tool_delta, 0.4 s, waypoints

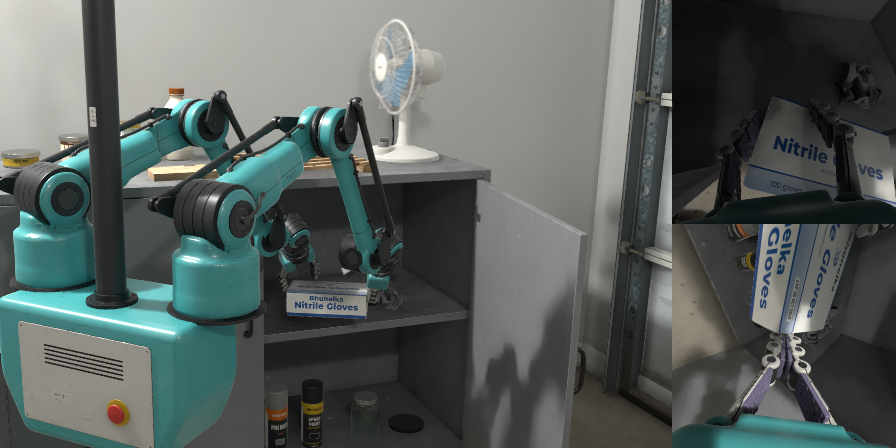R 105 668 1993, -7 73 68, 7 -68 73, 0. L -87 654 2077, 4 72 70, 88 -36 32, 71. Camera 777, 0 23 97, 100 -2 0

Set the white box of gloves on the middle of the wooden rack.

R509523400500504499501 L512522396501500497497
